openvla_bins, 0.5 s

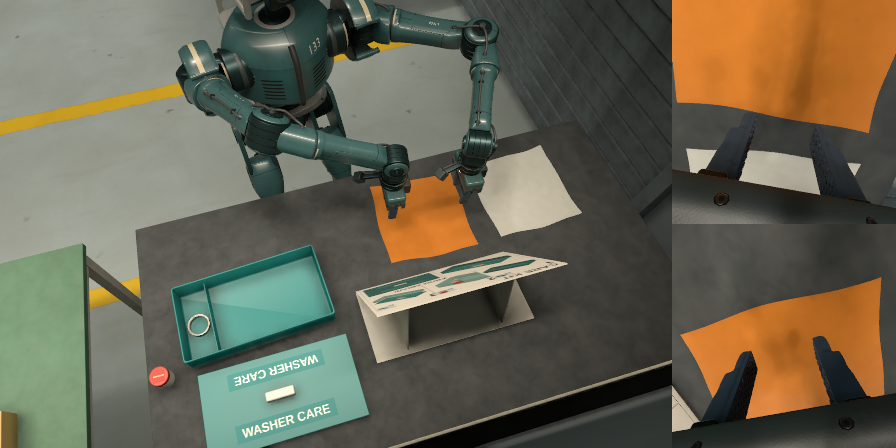R 146 -50 1282, 4 46 89, -15 -87 46, 51. L 342 -91 1297, 4 46 89, -15 -87 46, 49. Base. Camera 1201, -3 -47 -88

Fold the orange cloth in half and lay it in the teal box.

130 150 161 128 128 128 119 131 149 161 128 128 128 114 128 128 128
